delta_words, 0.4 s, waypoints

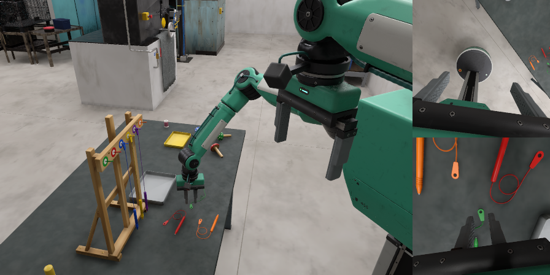R -60 873 994, 1 100 -1, -99 1 -11, 25. L 159 261 414, 0 100 0, -45 0 89, 110. Camera 914, 0 50 87, 100 -1 0

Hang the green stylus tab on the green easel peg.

R right 1 down 29 away 3 cw 1 L right 0 tipaway 0
